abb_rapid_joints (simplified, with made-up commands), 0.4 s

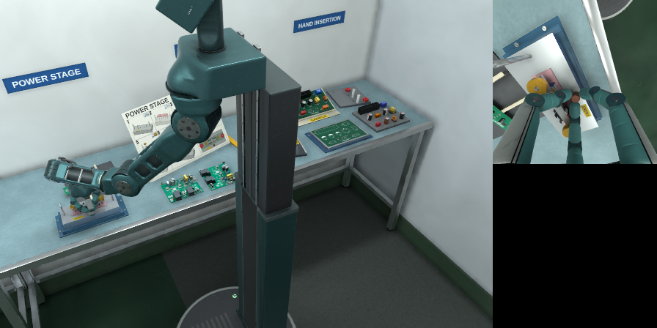R joints 41 37 55 -39 -99 -81, 400 -364 64, 1 0 -100, 80 60 1, 15, tips 0 -15 152, 15 9 152, -13 8 151. Torso joints 741. Base. Camera 350 872 1145, -33 -71 -62, -90 43 -1
MoveAbsJ [40.6,36.7,55.1,-39.1,-99.2,-81.4], v10, fine, tool0;
g_MoveTo 15.1;
Set_thumb [0.0,-14.7,152.3];
Set_index [15.1,8.7,151.9];
Set_middle [-13.3,7.7,151.4];
Set_torso [741.1];
Set_base [0.0,0.0,0.0];

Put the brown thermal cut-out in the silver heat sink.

MoveAbsJ [40.3,36.7,57.4,-39.8,-101.4,-82.8], v30, fine, tool0;
g_MoveTo 16.9;
Set_thumb [0.0,-16.8,152.2];
Set_index [13.6,8.2,151.9];
Set_middle [-14.8,8.4,151.8];
